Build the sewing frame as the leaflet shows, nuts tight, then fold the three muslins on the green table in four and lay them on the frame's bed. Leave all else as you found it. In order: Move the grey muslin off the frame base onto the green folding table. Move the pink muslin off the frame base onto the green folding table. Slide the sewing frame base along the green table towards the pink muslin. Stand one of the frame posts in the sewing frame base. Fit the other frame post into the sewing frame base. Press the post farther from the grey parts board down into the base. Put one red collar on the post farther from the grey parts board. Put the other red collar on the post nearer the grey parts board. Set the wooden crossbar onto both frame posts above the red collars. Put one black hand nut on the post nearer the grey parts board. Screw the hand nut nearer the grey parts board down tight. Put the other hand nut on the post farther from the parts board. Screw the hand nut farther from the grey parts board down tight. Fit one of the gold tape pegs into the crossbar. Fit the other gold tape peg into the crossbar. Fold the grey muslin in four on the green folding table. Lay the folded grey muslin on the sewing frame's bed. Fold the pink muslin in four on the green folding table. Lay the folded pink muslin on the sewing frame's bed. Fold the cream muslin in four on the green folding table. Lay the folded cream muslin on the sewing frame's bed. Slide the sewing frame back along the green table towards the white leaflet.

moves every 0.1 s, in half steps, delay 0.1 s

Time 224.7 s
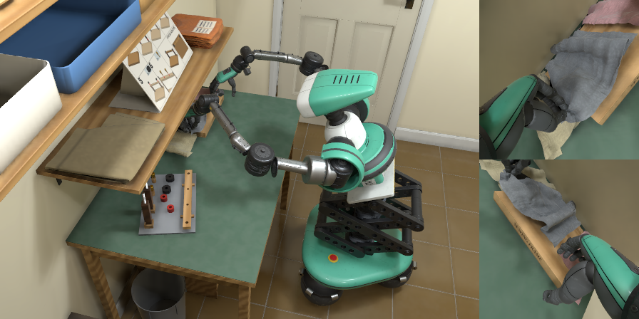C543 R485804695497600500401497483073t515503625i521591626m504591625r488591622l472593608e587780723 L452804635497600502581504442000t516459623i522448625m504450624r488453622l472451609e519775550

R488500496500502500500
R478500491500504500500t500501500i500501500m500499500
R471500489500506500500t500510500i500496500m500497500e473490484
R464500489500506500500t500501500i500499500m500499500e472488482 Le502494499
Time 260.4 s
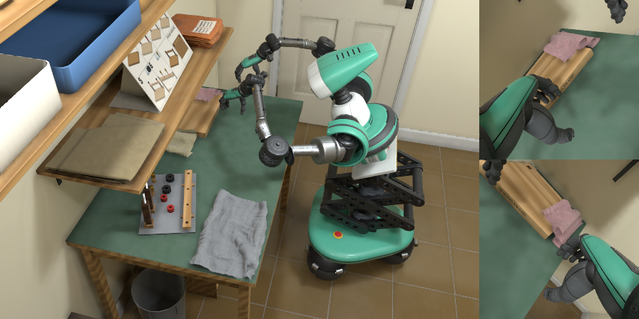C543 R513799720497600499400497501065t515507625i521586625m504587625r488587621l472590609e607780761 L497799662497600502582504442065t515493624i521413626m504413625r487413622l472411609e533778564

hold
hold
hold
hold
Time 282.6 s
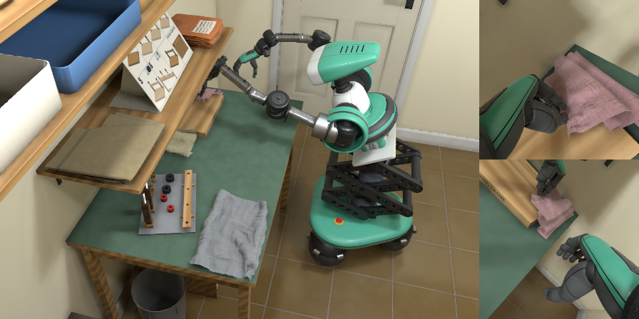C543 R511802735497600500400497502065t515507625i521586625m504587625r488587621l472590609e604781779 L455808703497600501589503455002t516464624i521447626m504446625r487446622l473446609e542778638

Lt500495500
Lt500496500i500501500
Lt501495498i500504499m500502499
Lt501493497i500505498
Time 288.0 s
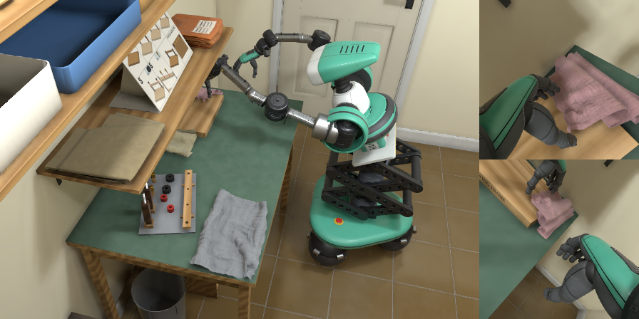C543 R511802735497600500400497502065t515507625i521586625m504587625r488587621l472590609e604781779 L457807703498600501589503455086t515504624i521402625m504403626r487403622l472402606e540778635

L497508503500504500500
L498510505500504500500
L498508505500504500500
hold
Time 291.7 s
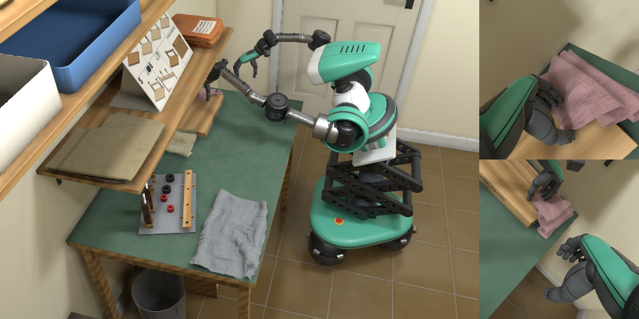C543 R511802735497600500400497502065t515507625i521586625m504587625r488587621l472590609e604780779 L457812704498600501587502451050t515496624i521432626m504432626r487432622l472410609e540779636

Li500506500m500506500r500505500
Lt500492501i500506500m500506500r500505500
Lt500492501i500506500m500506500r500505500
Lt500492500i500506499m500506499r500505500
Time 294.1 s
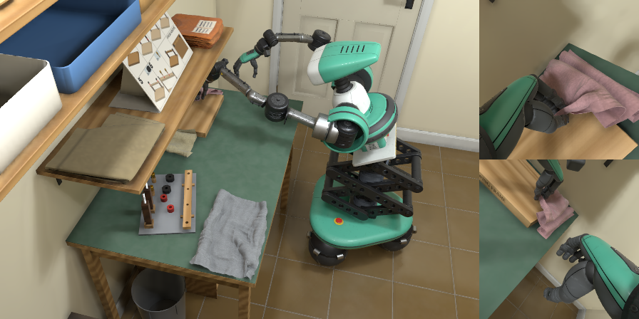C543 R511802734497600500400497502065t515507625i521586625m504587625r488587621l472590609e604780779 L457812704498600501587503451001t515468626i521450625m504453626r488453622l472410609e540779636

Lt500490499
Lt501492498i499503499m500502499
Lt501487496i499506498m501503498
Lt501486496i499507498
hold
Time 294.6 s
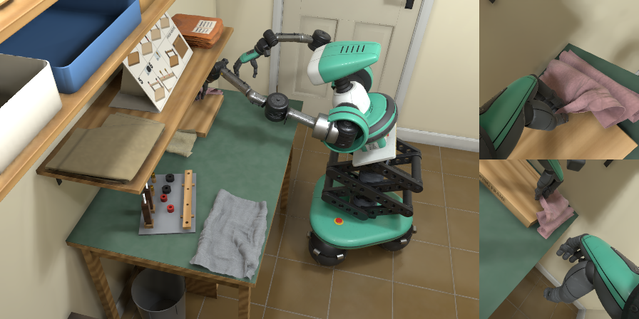C543 R511802734497600500400497502065t515507625i521586625m504587625r488587621l472590609e604780779 L457812704498600501587503451000t514466626i521449626m504452627r488453622l472410609e540779636

Lt501486496
hold
Lt501485495m500505497
L498506501t502483495i500506498
L498504501
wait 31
R497500499 L499496498t502481494i499507497m501505497
R497502497 L502490495t503474490i498511495m501507496l500501500
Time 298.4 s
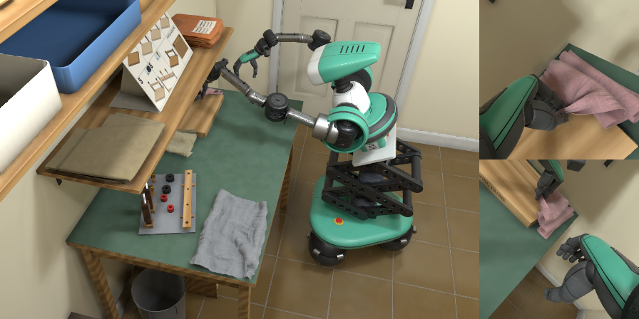C543 R511802734497600500400497502065t515507625i521586625m504587625r488587621l472590609e604780779 L456812705498600501587503451000t515465626i522450625m504452626r488453622l472410609e540779636

R494502496 L505480490t503474490
R494502494 L508476482
R493502492 L508478476l500502500
R492504490500502500500 L508484469t503475490m501508496
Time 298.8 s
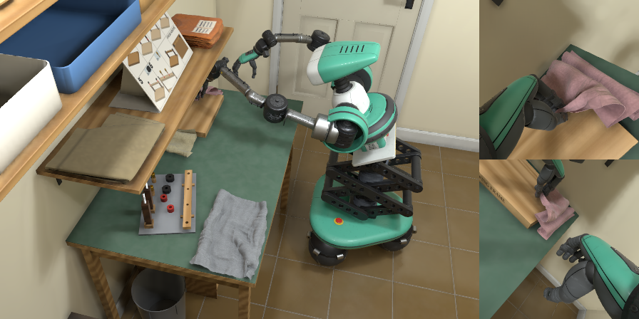C543 R510802734497600500400497502065t515507625i521586625m504587625r488587621l472590609e603780779 L457808703497600501587503451000t514464625i520449626m504451626r488453622l472411609e539778631

R491504493 L506488464i500513495
R491504493 L504490458l500502500
R491502493 L501492455
R490502491 L501494455
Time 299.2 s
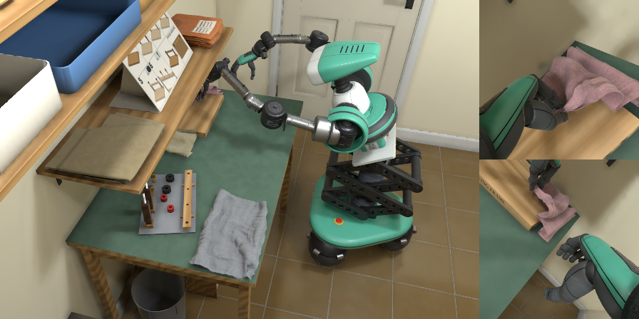C543 R508803732497600500400497503065t515507625i521586625m504587625r488587621l472590609e601781778 L458806696497600501587503451000t515463625i522449626m505451627r488453622l472413609e536779621

R491504493 L501498455l500501500
R493504492 L500500458500504500500l500501500e496500455
R493504492500502500500 L500500460l500501500
R490502491 L500498460500504500500l500501500
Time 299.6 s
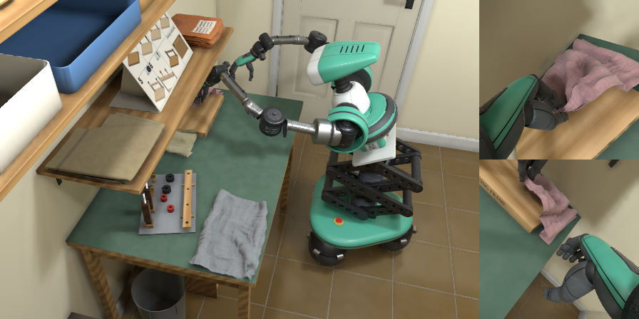C543 R506804731497600500400497503065t515507625i521586625m504587625r488587621l472590609e599781776 L458805686497600501587503451000t515463625i523449626m505451627r488453622l472415609e534779611

R491504493 L500500460499506498500l500501500
R491504493 L498500458499506498500l500501500
R491504493 L500500458500506500500l500501500
R490504491501502502500 L500498458l500501500
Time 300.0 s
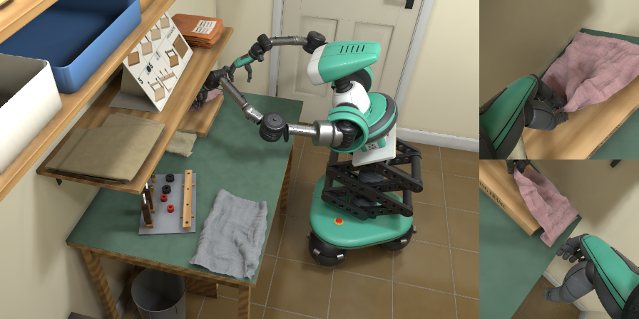C543 R504805729497600500400497504065t515507625i521586625m504587625r488587621l472590609e597780775 L458805678497600501585503447000t515463625i523449626m505451627r488453622l472417609e534780603

R491504493 L498498458500504500500
R493504492 L498500458500506500500l500501500
R494502494 L496500461
R493502492 L496500465500504500500l500501500
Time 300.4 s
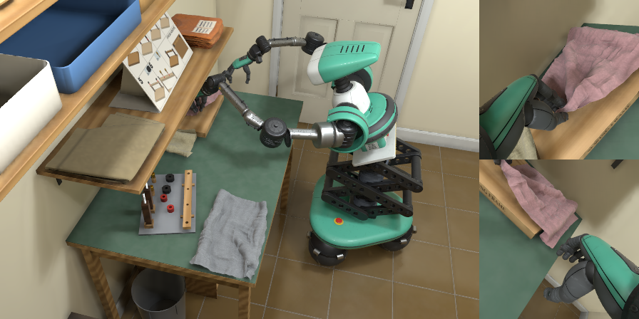C543 R502806728496600500400496505065t515507625i521586625m504587625r488587621l472590609e595781774 L457805669497600502583504444000t515463625i523449626m505451627r488453622l472418609e535782596

R494502494 L499498473l500501500
L500500481
L498500490500502500500l500501500
R500498500
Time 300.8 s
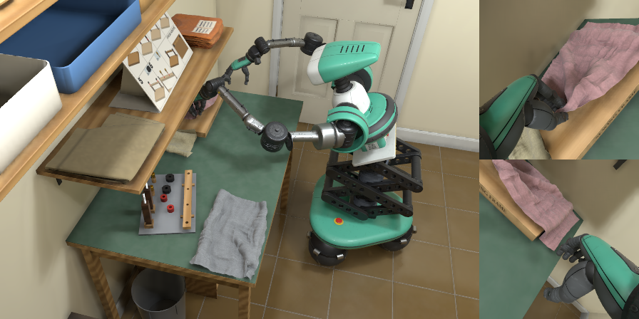C543 R501806726496600500400496505065t515507625i521586625m504587625r488587621l472590609e594781773 L456805663497600502582504443000t515463625i523449626m505451627r488453622l472419609e536783591

L500498500l500501500
Ll501501500
R500500500t500497500i500504500m500503500r500503500l501503499 Ll501502500
R495500498500502500500t500491500i500509500m500509500r500509500l500507497
R486502497t500490500i500510500m500510500r500510500l500507497 Ll500501500
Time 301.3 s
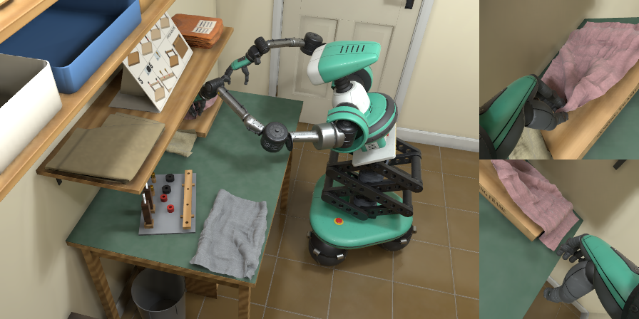C543 R500806726496600500400496505066t515506625i521587625m504587625r488588621l472590609e594781773 L456805663497600502582504442000t515463625i523449626m505451627r488453622l473420609e536783591

R475504496500502500500r500507500 Ll500501500
R469506496500504500500
R464506496500506500500
R463506497 Ll500501500
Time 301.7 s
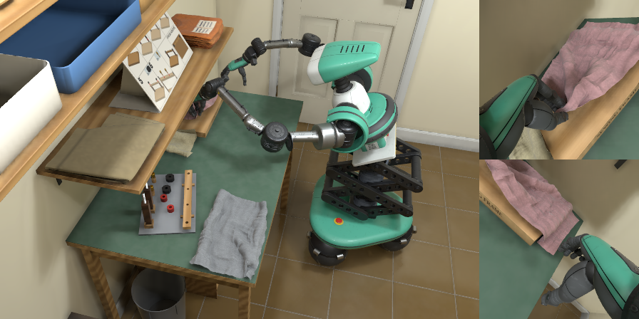C543 R496807726497600500400497507085t515496625i521597625m504597625r488598621l473594607e590781770 L456805663497600502582504442000t515463625i523449626m505451627r488453622l473422609e536783591

R461508497500504500500e475494477
R461508497500504500500 Le501494497
R461506497500506500500 Ll500501500
R461506499500506500500
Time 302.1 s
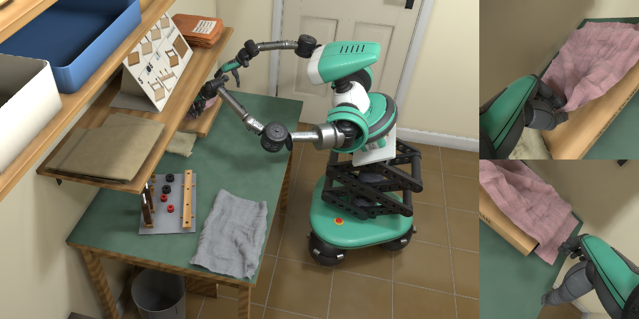C543 R488809725497600500401497510086t515496625i521597625m504597625r488598621l473595607e585780766 L456805663497600502582504442000t515463625i523449626m505451627r488453622l473423609e536783591

R461508499 Ll500501500
R460508500501504502500 Ll500501500
R458508500501504502500
R454506502500504500500 Ll500501500
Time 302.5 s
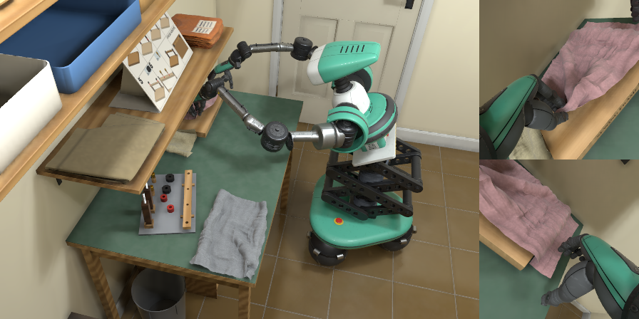C543 R479811725498600500401498514086t515496625i521597625m504597625r488598621l473595607e579780760 L456805663497600502582504442000t515463625i523449626m505451627r488453622l473424609e536782591

R455506504500504500500 Ll500501500
R456508503501504502500
R469512503 Ll500501500
R482514502501502502500 Ll500501500
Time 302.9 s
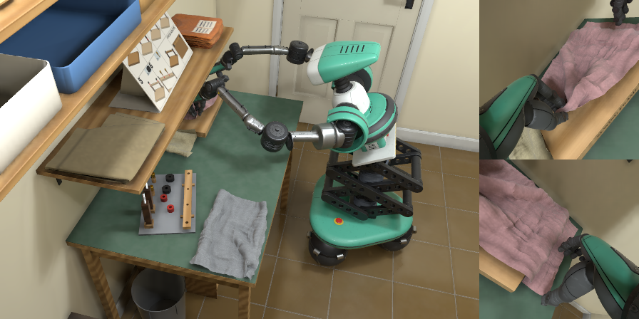C543 R470813726498600500401498516086t515496625i521597625m504597625r488598621l473595607e573781752 L456805663497600502582504442000t515463625i523449626m505451627r488453622l472425609e536782591

R492514501
R498514501 Ll500501500
R502510499 Ll500501500
hold
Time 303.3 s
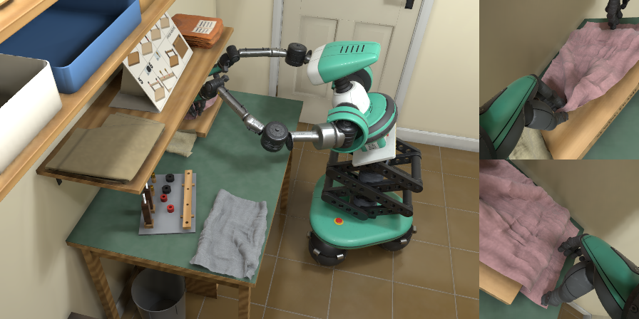C543 R467816726497600500402497517086t515496625i521597625m504597625r488598621l473595607e572783750 L456805663497600502582504442000t515463625i523449626m505451627r488453622l472426609e536782591

Ll500501500
R500498500 L502498499l500501500
hold
Ll500501500
hold
R502504499 Ll500501500
R502508499 Ll500501500
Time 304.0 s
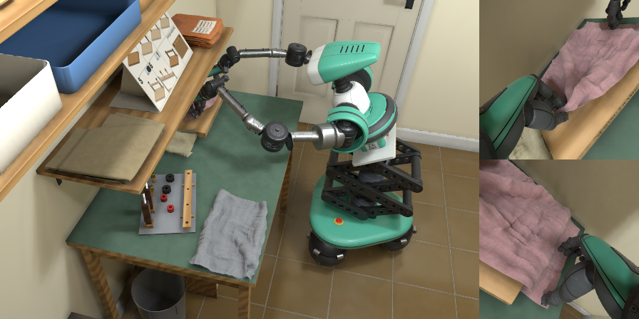C543 R467816726497600501402497517086t515496625i521597625m504597625r488598621l473595607e572783750 L456805663497600502582504442000t515463625i523449626m505451627r488453622l472427609e536782591

R500510500
R500510500 Ll500501500
R500510500
R500508500 Ll500501500
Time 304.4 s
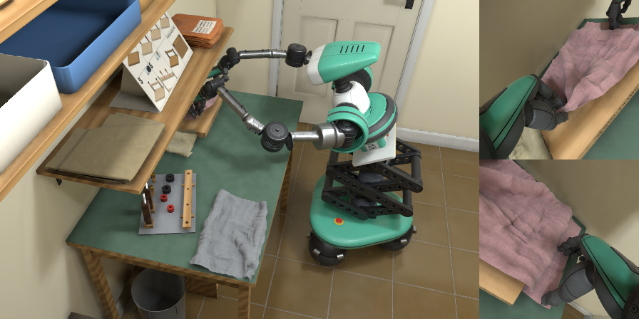C543 R467818726497600500402497517086t515496625i521597625m504597625r488598621l473595607e572784750 L456805663497600502582504442000t515463625i523449626m505451627r488453622l472428609e536782591

R502508499
Ll501501500
hold
Rt500500499 Ll500501500
Rt500501499i500497500m500498500r500497500l500496502
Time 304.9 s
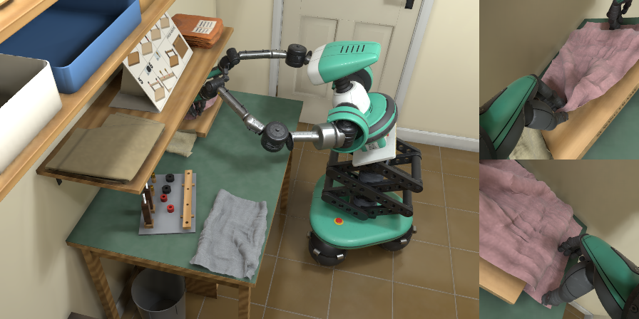C543 R468819726498600500402498517085t515497625i521597625m504597625r488598621l473595607e572784750 L456805663497600502582504442000t515463625i523449626m505451627r488453622l473430609e536782591

R500504500t500504500i500495500m500495500r500495500l500494502
Rt500507500r500495500 Ll500501500
R499502503i500495500m500495500r500495500l500496501
R499502503t501507501i500495500m500495500r500495500l500495500
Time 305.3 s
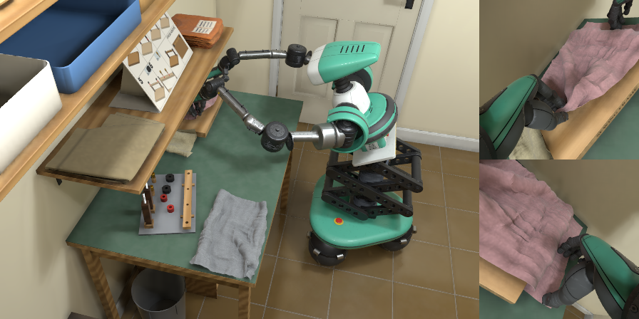C543 R468819726498600500402498517080t514497624i521592625m504593625r488593621l473589609e572784750 L456805663497600502582504442000t515463625i523449626m505451627r488453622l472430609e536782591

Rt500503501i500495500m500495500r500495500l500495500 Ll500501500
Ri500495500m500495500r500495500l500496500
Ri500495500m500495500r500495500l500496500
Rt500501500i500495500m500495500r500495500l500495500 Ll500501500
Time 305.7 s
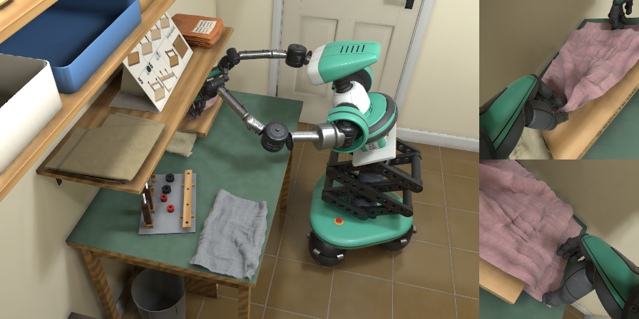C543 R468819726498600500402498517073t515499624i521586625m504587625r488587621l473583609e572784750 L456805663497600502582504442000t515463625i523449626m505451627r488453622l472431609e536782591

Ri500495500m500495500r500495500
Ri500495500m500495500r500495500l500496500
Ri500495500m500495500r500495500l500495500 Ll501501500
Ri500495500m500495500r500495500
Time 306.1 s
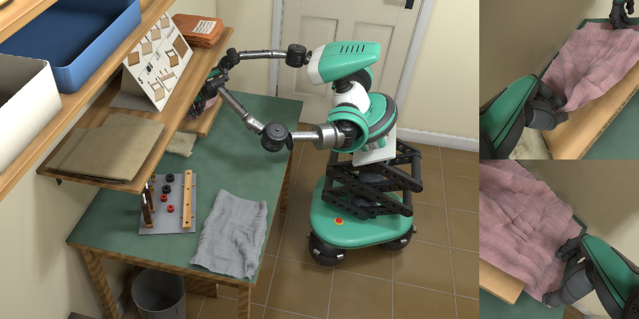C543 R468819726498600500402498517067t515498624i521580625m504581626r488580621l473578609e572784750 L456805663497600502582504442000t515463625i523449626m505451627r488453622l472432609e536782591

Ri500495500m500495500r500495500l500496500
Ri500495500m500495500r500495500l500495500 Ll500501500
Ri500495500m500495500r500495500l500495500
Ri500495500m500495500r500495500l500495500
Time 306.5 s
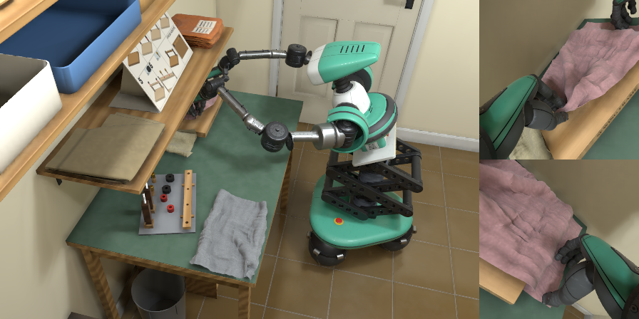C543 R468819726498600500402498517061t515498624i521574625m504575626r488574621l473572609e572784750 L456805663497600502582504442000t515463625i523449626m505451627r488453622l473433609e536782591

Ri500495500m500494500r500495500l500495500 Ll500501500
Ri500495500m500494500r500495500l500495500
Ri500495500m500494500r500495500l500495500 Ll500501500
Ri500495500m500494500r500495500l500495500 Ll500501500
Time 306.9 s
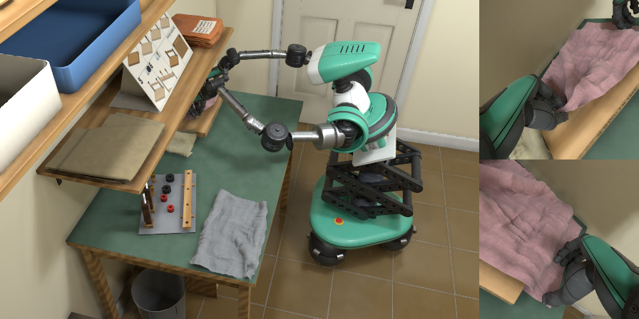C543 R468819726497600500402497517055t515498624i521567625m504569626r488568621l472565609e572784750 L456805663497600502582504442000t515463625i523449626m505451627r488453622l472434609e536782591

Ri500495500m500494499r500495500l500495500
Ri500495500m500493499r500495500l500495500 Ll500501500
Ri500495500m500494499r500495500l500495500
Ri500494500m500495500r500495500l500495500 Ll500501500
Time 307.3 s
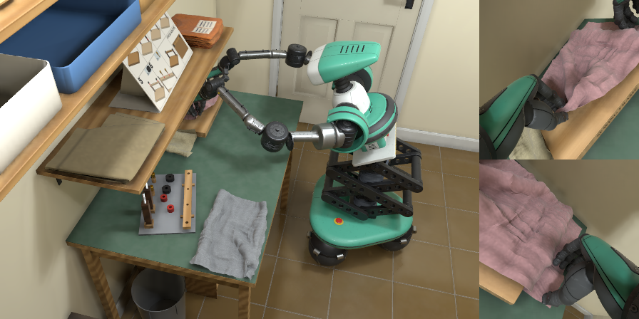C543 R468819726497600500402497517048t515498624i521561626m504562625r488562621l472559609e572784750 L456805663497600502582504442000t515463625i523449626m505451627r488453622l472435609e536782591

Ri500494500m500495500r500495500l500494500
Ri500494500m500495500r500495500l500494500 Ll500501500
Ri500494500m500495500r500495500l500494500
Ri500492499m500495500r500495500 Ll501501500
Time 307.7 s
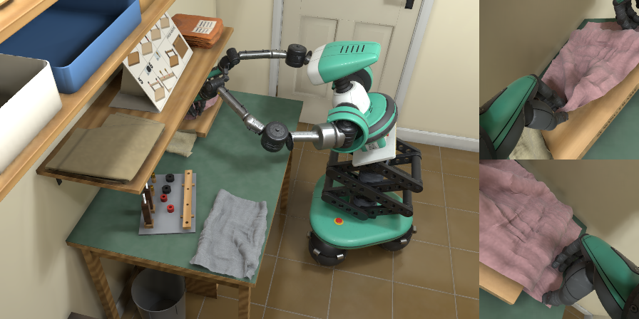C543 R468819726497600500402497517043t515498624i521556626m504556625r488556622l472552610e572784750 L456805663497600502582504442000t516463625i523449626m505451627r488453622l472436609e536782591

Ri500491498m500495500r500495500 Ll501501500
Rm500495500r500495500
Rm500495500r500495500 Ll500501500
Rt500503501m500499500
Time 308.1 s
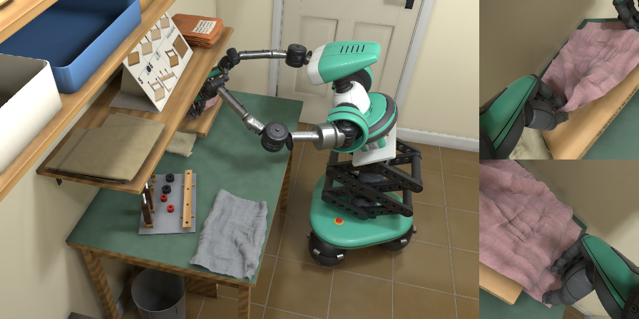C543 R468819726497600500402497517035t515499624i521547625m504551626r488550622l472549609e572784750 L456805663497600502582504442000t516463625i523449626m505451627r488453622l473436609e536782591

Rt500508501i500498499m500499499
Rt501513501i500496498m500498498 Ll500501500
Rt501513500
Ll500501500
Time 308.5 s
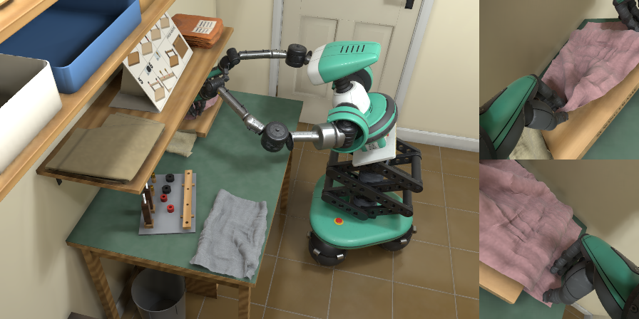C543 R468819726497600500402497517029t515502625i521544623m504549625r488547622l472549609e572784750 L456805663497600502582504442000t516463625i523449626m505451627r488453622l472437609e536782591

Rt501518499i499498500m500495500 Ll501502500
hold
hold
Rt500512499i500499500 Ll500502500
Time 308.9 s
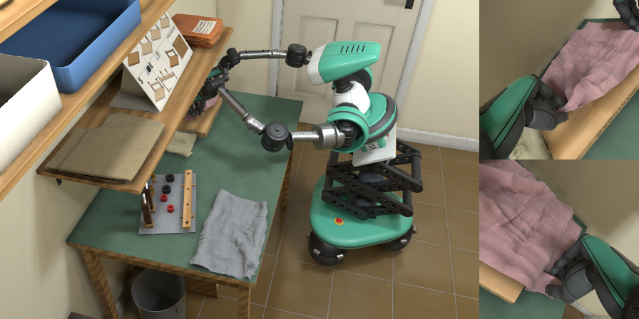C543 R468819726498600500402498517014t515514624i520542622m504545624r488547622l472549609e572784750 L456805663497600502582504442000t516463625i523449626m505451627r488453622l473439609e536782591

hold
hold
Rt501507499 Ll500502499
hold
hold
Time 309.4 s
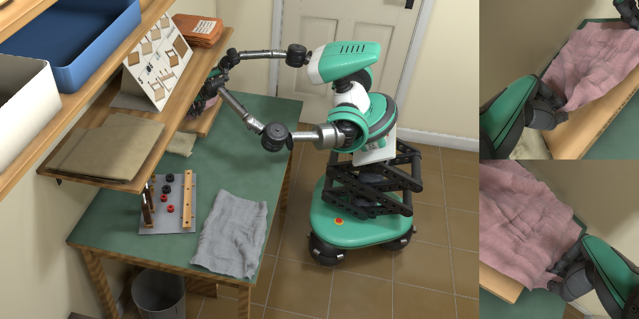C543 R468819726498600500402497517006t515521624i520541622m504544624r488547622l472549609e572784750 L456805663497600502582504442000t516463625i523449626m505451627r488453622l472442609e536782591

hold
Rt501510498i500498499m501499499
R498500501t501514497i500496498m501497498
Rt501514497
hold
Rt501512497
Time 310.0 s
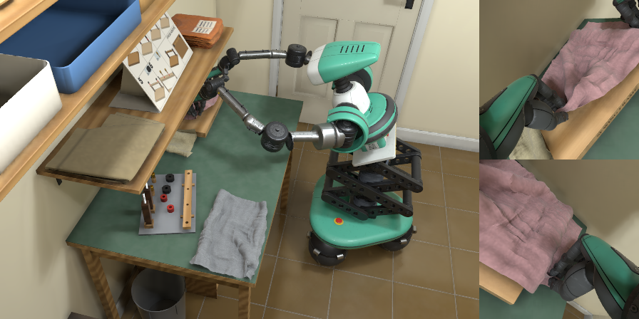C543 R468819726497600500402497517000t515525623i521539621m505542623r488547622l472549609e572784750 L456805663497600502582504442000t516463625i523449626m505451627r488453622l472442608e536782591

Rt501512497
Ri499499499
hold
Rt501512497
Ri499498499
Ri499496498
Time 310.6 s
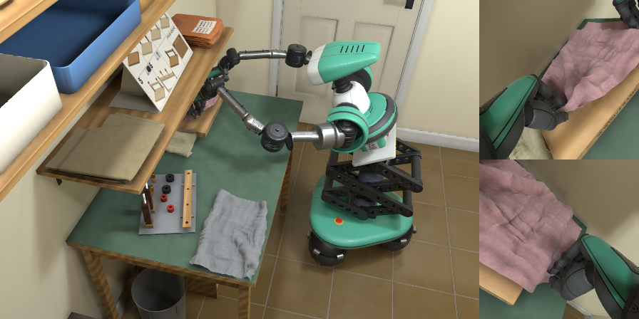C543 R467819726497600501402497517000t515527623i521541622m505541623r488547622l472549609e572784750 L456805663497600502582504442000t516463625i523449626m505451627r488453622l472442608e536782591

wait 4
R502502499
hold
hold
hold
R500494500e499490498 L504498499
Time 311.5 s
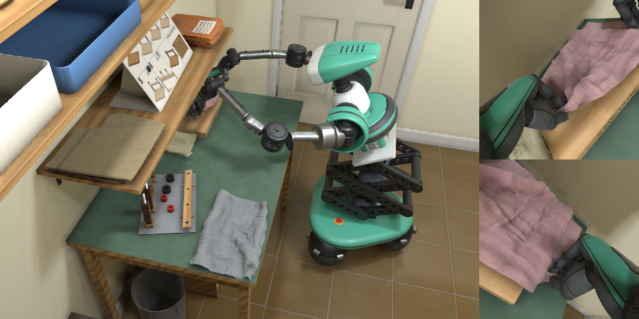C543 R468819726497600501402497517000t515528622i521541622m505542623r488547622l472549609e572784750 L456805663497600502582504442000t516463625i523449626m505451627r488453622l472442608e536782591

R502484499 L510498498
R506474500 L518498496
R510468498 L521498494
R511468496500498500500 L521498494
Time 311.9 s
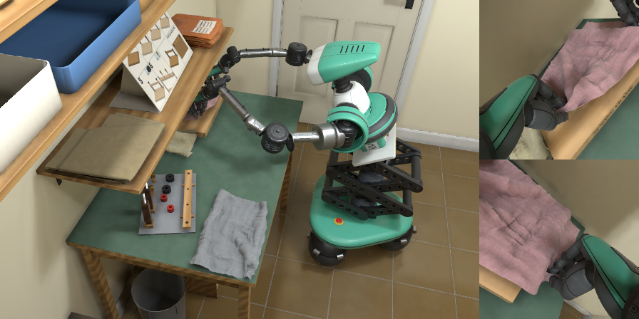C543 R468816726497600501402497517000t515528622i521541622m505542623r488547622l472549609e573782750 L459805662497600502582504442000t516463625i523449626m505451627r488453622l472442608e536782589

R515472495500494500500 L521498494
R519476495500492500500 L521500494
R521478494500490500500 L521498494
R524478491500488500500 L523498494
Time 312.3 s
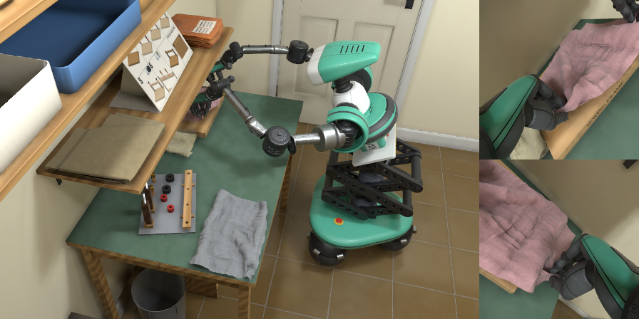C543 R471810725497600500401497513000t515528622i521541622m505542623r488547622l472549609e574780752 L463805661497600502582504442000t516463625i523449626m505451627r488453622l472442608e537783585

R528480490500488500500 L523498494
R532482488500488500500 L521500494
R532486488500488500500 L521498494
R528490490500490500500 L518498496
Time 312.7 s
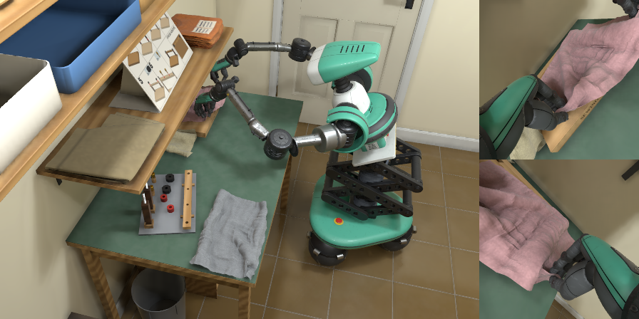C543 R477806723497600500400497505000t515528622i521542622m505542623r488547622l472549609e577780757 L467804660497600502582504442000t516463625i523449626m505451627r488453622l472442608e538784581

R524494491500494500500e514494516 L513498495
R515496495500496500500 L508500497
L504500499
hold
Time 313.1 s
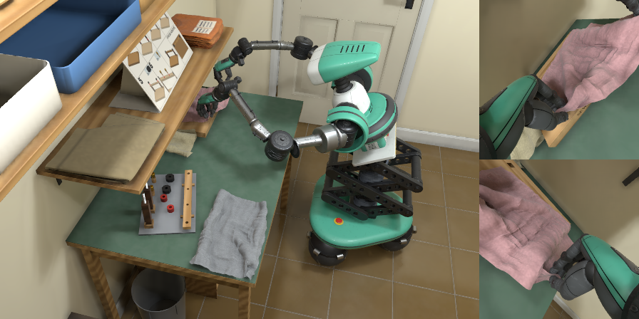C543 R481805721496600500400496500000t515528622i521542622m505542623r488547622l472549609e580779760 L470804659497600502582504442000t516463625i523449626m505451627r488453622l472442608e539784579

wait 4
R500498500
hold
hold
hold
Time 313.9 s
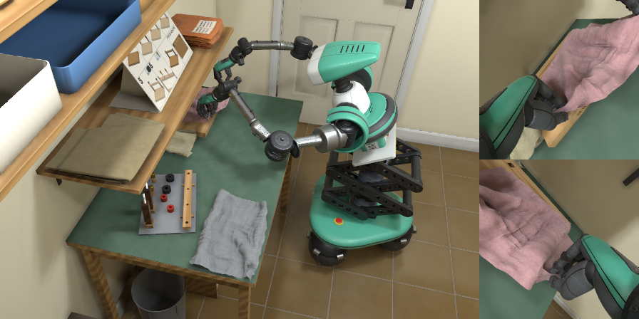C543 R481805721496600500400496500000t515528622i521542622m505542623r488547622l472549609e580779760 L469804659497600502582504442000t516463625i523449626m505451627r488453622l472442608e539784579

R509498497 L510498498
R521498493 L518498496
R535498490 L531498491
R544498486 L539498490
R548498485 L545500488
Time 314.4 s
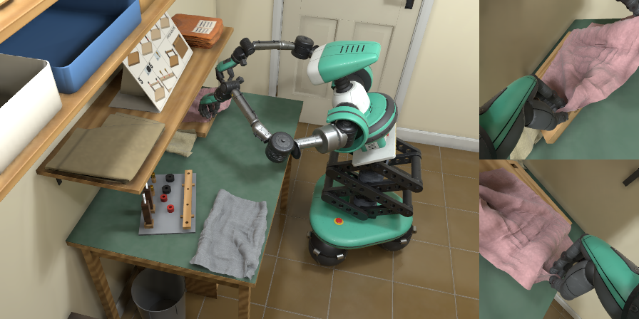C543 R485805720496600500400496500000t515528622i521542622m505542623r488547622l472549609e582779762 L473804659497600502582504442000t516463625i523449626m505451627r488453622l472442608e540784577

R550496484 L546498487e516496469
R551496484 L546498487
R553494483e525492521 L546496487
R551494484499500498500 L546498487
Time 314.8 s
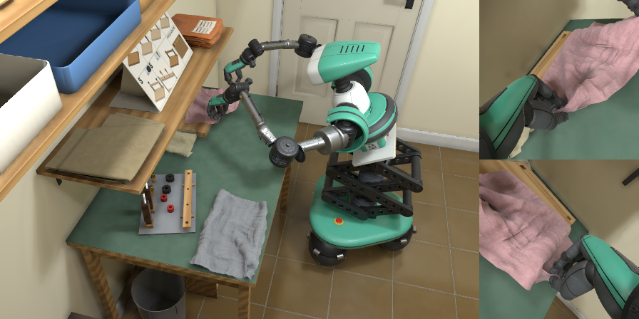C543 R495805717496600500400496500000t515528622i521542622m505542623r488547622l472549609e586780767 L482804656496600502582504442000t516463625i523449626m505451627r488453622l472442608e544784570

R551494484 L546496487
R551494484 L547496489
R550492484 L547494489
R550490484 L547492489
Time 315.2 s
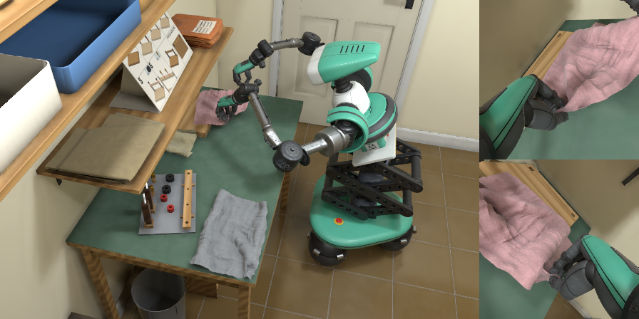C543 R505804713496600500400496500000t515528622i521542622m505542623r488547622l472549609e591779771 L491804654496600502582504442000t516463625i523449626m505451627r488453622l472442608e547784565

R551490484 L545490490
R551490484e519488510 L546488492
R550488484 L546486492
R548486485 L546486492
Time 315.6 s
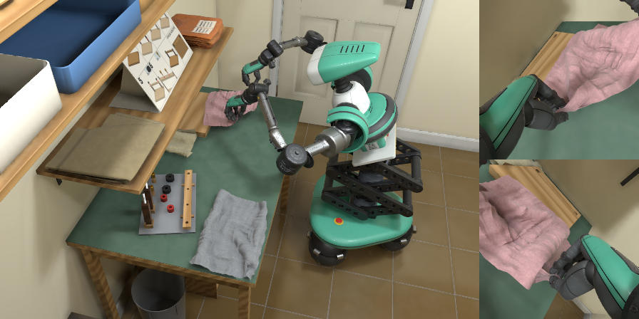C543 R516802710496600500400496500000t515528622i521542622m505542623r488547622l472549609e595778773 L501802651496600502582504442000t516463625i523449626m505451627r488453622l472442608e550784560

R546488486 L542488491e515490484
R536490489 L534490494
R526492490 L524490496
R513496495
